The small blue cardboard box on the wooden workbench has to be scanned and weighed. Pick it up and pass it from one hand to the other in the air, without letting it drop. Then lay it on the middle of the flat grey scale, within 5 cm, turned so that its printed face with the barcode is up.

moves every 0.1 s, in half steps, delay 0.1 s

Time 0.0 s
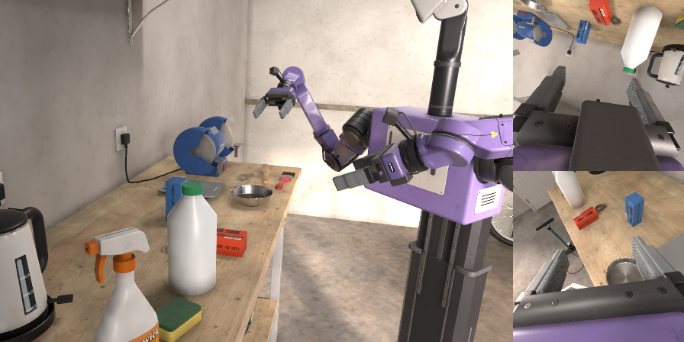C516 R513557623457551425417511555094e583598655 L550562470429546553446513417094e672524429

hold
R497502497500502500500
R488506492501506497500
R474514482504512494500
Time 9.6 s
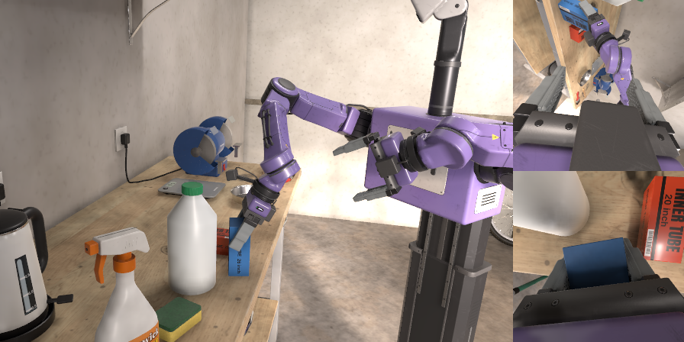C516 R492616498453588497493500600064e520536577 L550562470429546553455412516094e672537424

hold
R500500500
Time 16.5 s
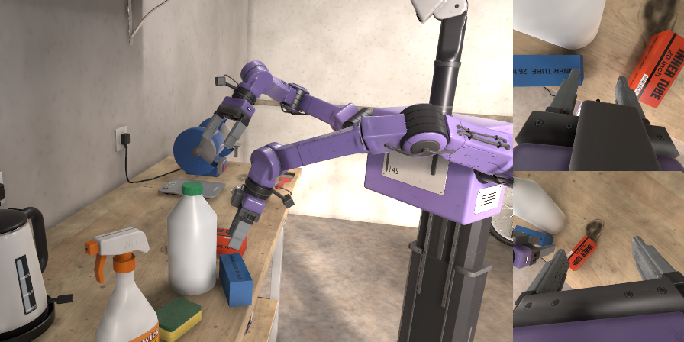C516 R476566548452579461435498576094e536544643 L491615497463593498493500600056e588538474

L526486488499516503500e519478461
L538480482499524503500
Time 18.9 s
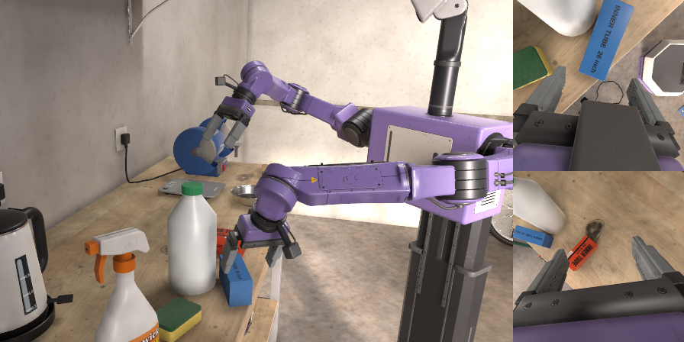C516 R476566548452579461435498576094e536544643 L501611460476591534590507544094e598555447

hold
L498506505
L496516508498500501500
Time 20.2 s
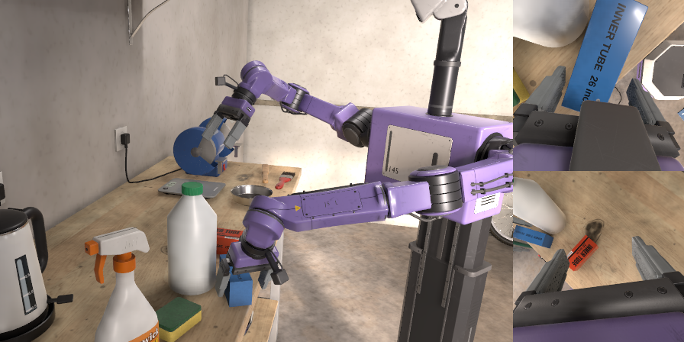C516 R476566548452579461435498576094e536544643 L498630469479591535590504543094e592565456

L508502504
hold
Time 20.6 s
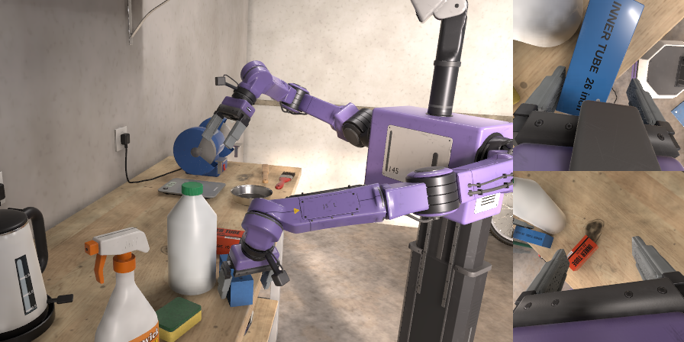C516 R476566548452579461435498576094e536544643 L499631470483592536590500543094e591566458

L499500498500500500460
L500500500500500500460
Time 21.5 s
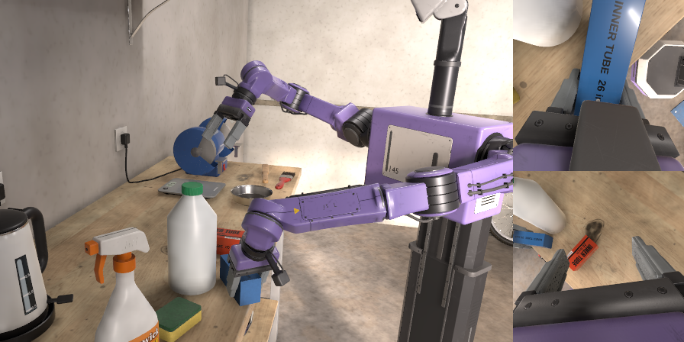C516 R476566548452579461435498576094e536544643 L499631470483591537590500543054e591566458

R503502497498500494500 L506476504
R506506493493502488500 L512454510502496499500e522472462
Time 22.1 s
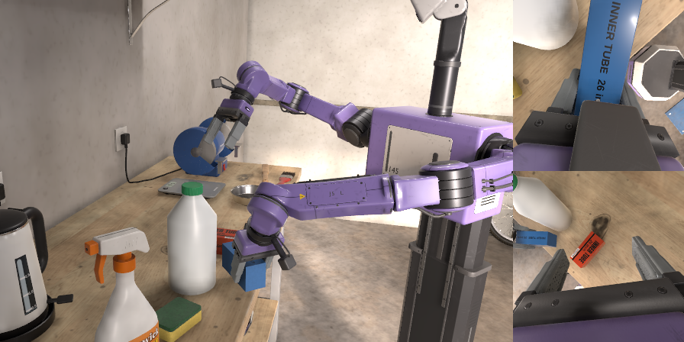C516 R477567547460582458437509577094e535544643 L502622473481591538588498547054e595560451

R513514482484506468500 L505454571528466494500
R515514482484506468500 L503460576530464493500
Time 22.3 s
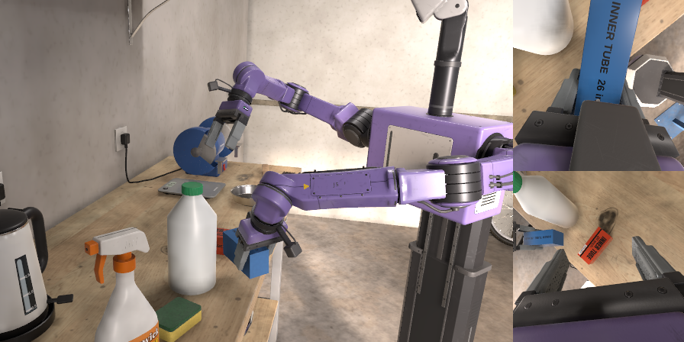C516 R478569545468583454440520577094e535543642 L503617478480588542584494554054e597556448

R515512482484506468500 L502462574530464493500
R515512482484504468500 L504460573530466493500
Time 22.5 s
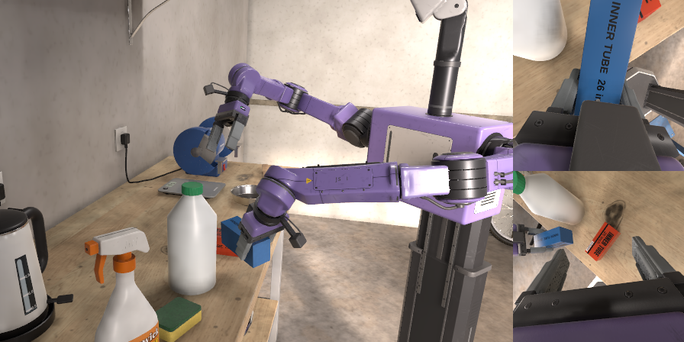C516 R479570544475583450444529577094e534543641 L503613485476585547577487562054e598554446

R513512484484504468500 L503460571530466493500e514488486
R513512484484506468500 L501460572530466493500e513488489
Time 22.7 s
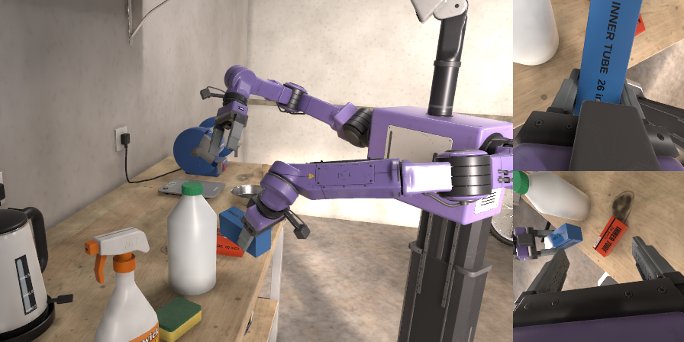C516 R481571542483583447448539576094e534543641 L503610492473581552569480569054e599553445

R515510482483506466500 L501460572530464493500e511488489
R515510482483506466500 L501460572530464493500e510482492
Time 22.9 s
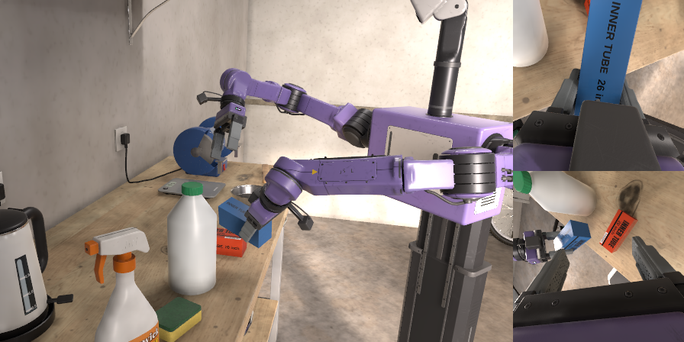C516 R482572541491581443454548575094e533544640 L503607498469577555561472574054e600552444

R515510482484504468500 L503460571530464495500e507476495
R513512482484504468500 L503462571530464495500
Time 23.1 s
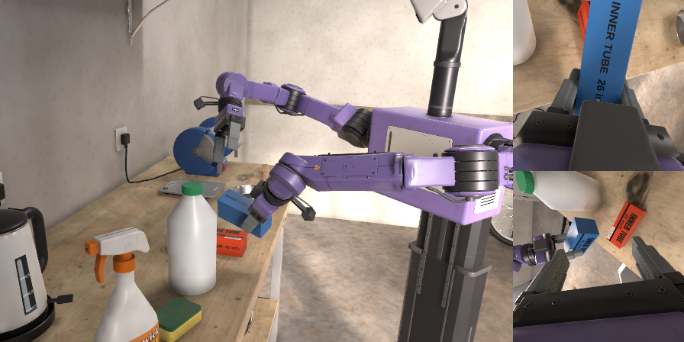C516 R483574538500578438463558572094e532544639 L503602506462572559549462578054e601549444

R513512482484504468500 L502462570530466493500
R511510485484506470500 L501464566528468494500
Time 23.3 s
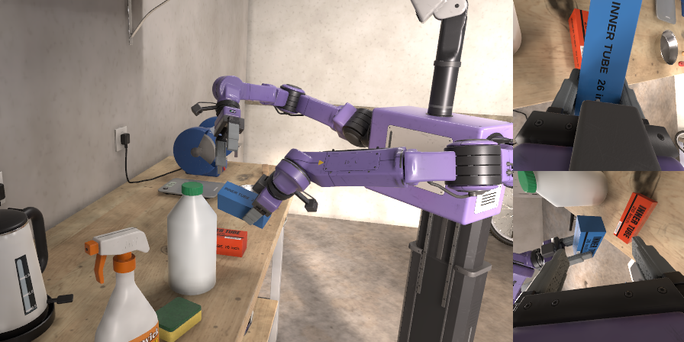C516 R484574537505576435468563571094e532545639 L503600511458568560542456579054e602547444

R510508486486506473500 L501466559524472495500
R509506490490504478500 L502474544518478497500
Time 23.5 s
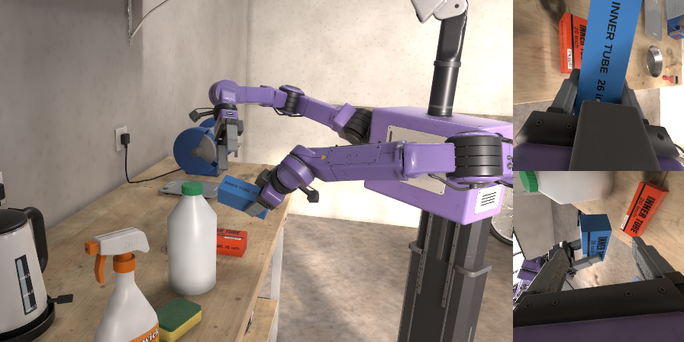C516 R485575536511571431476569568094e531545639 L503597517453564561532448579054e601544445

R508502493493502486500 L502482529514484497500
L501490515
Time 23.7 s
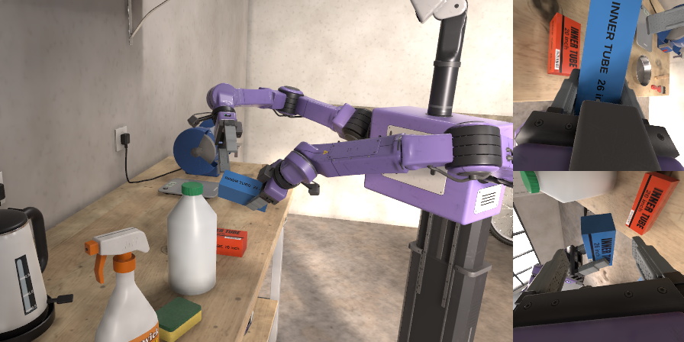C516 R486576535516567428483574565094e531546638 L503594523448560561524442577054e601539447

R501500497
hold
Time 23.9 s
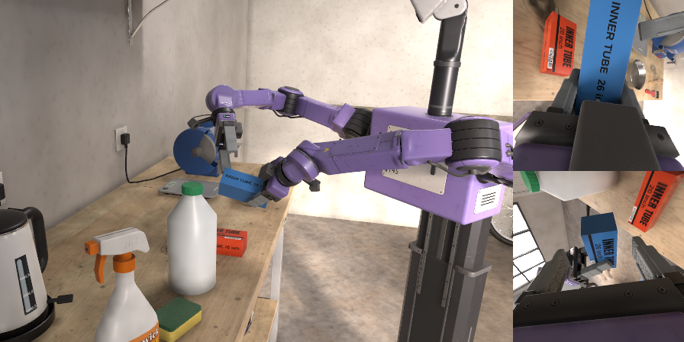C516 R486576534517566427484575564094e531546638 L503593524447559561522440577054e601539447

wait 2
R502504495
R504510488499500498500
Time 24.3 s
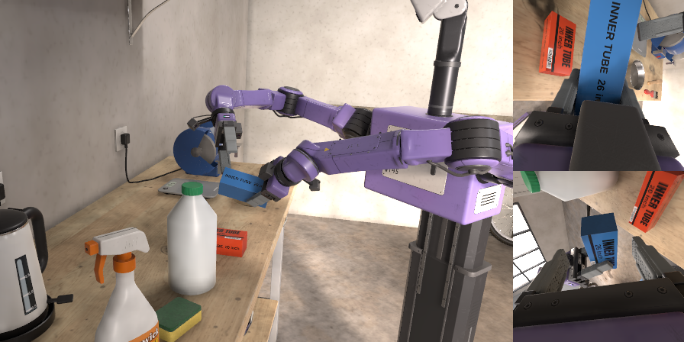C516 R486576534517566427485575564094e531546638 L503593524447559561522440577054e601539447

R508524476
R510534464
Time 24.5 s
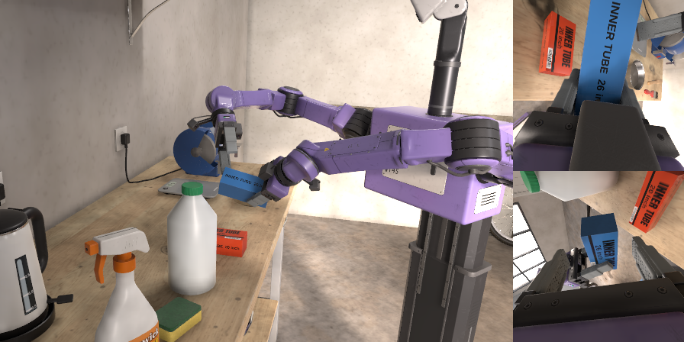C516 R486577533517566427485575564094e531546638 L503593524447559561522440577054e601539447

R511544455
R514546452
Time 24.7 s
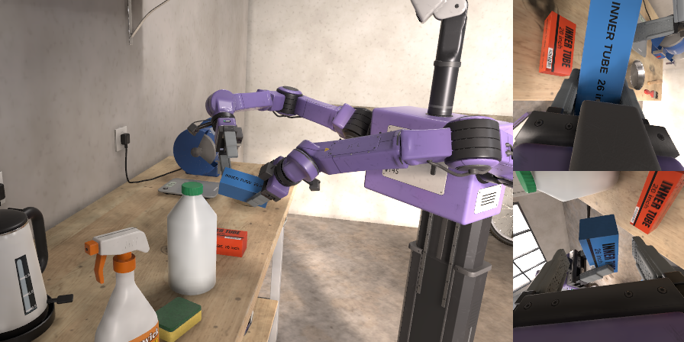C516 R487580531518566427485575564094e530546636 L503593524447559561522440577054e601539447

R512542457
R511532466
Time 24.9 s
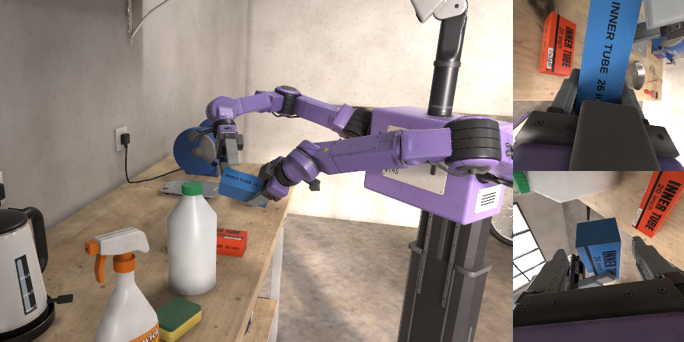C516 R488584526518566427485575564094e528545634 L503593524447559561522440577054e601539447

R506522476
R505514485
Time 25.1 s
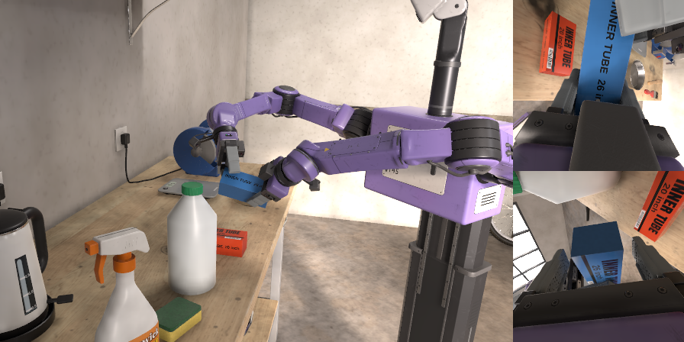C516 R489588523518566427485575564094e527545632 L503593524447559561522440577054e601539447

hold
R501502497
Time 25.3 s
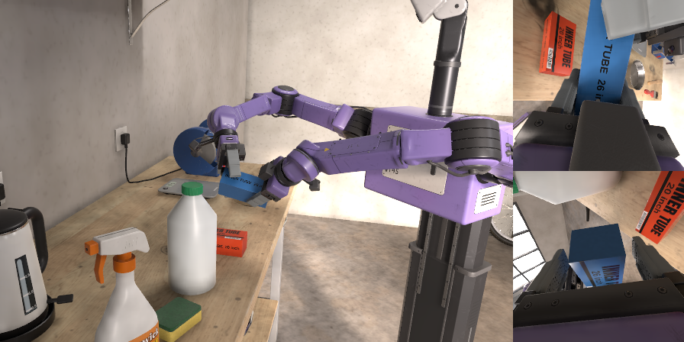C516 R489589521518566427485575564094e526545631 L503593524447559561522440577054e601539447

hold
R500498500500500500467
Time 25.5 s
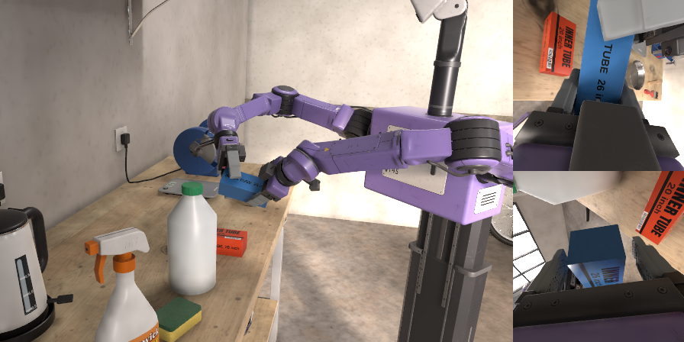C516 R490589521518566427485575564094e526545631 L503593524447559561522440577054e601539447

hold
hold
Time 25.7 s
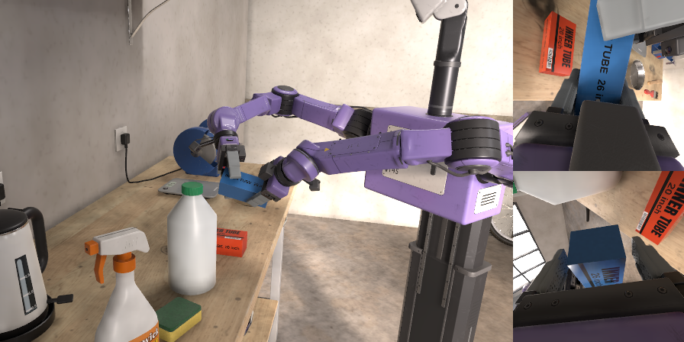C516 R490589521518566427485575564066e526545631 L503593524447559561522440577054e601539447

hold
R502500499
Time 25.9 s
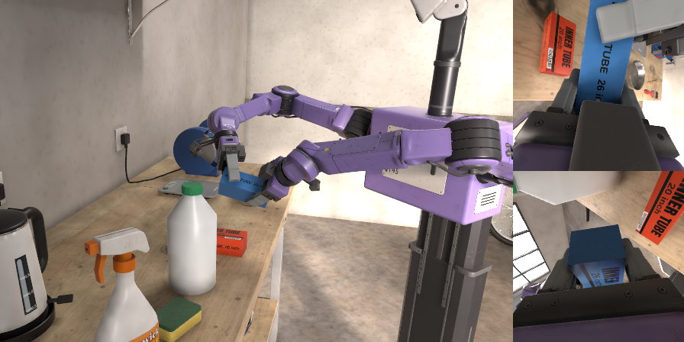C516 R489589521518566427485575564065e526545631 L503593524447559561522440577054e601539447

R502500499500500500493
R502500499500500500504
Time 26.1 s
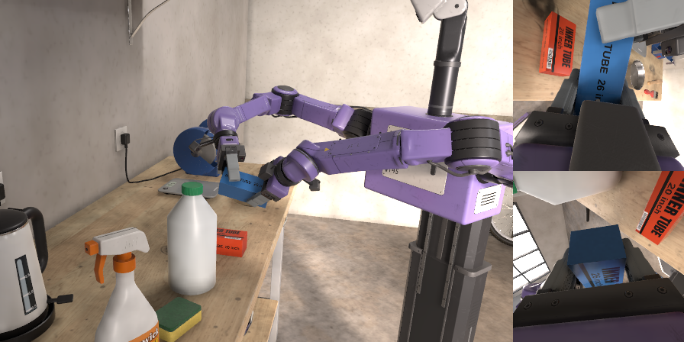C516 R489589521518566427485575564065e526545631 L503593524447559561522440577054e601539447

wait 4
L501498502500500500540
hold
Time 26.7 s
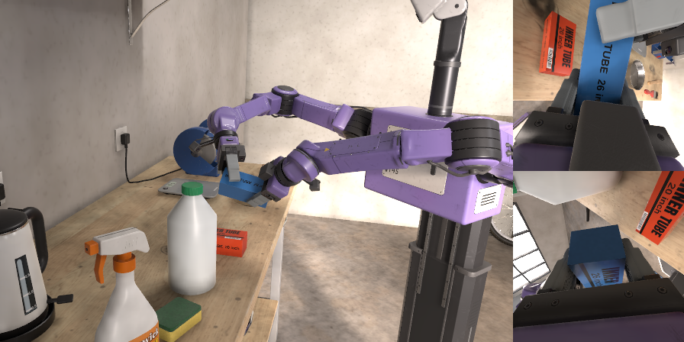C516 R490589521518566427485575564065e526545631 L503593524447559561522440577054e601539447

hold
hold
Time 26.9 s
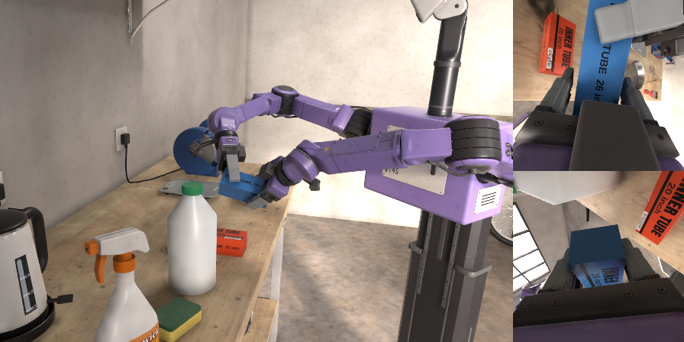C516 R490590521518566427485575564064e526545631 L503593524447559562522440577087e601539447

hold
hold
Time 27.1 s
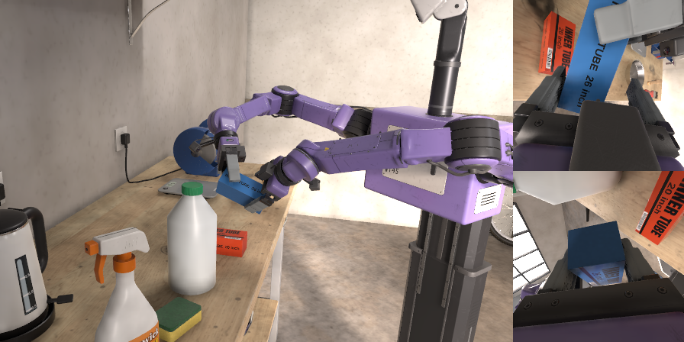C516 R490590521518566427485575564064e526545631 L503593524447559561522440577094e601539447

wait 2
R499498503 L504496494
R498500505500500500500 L512486487
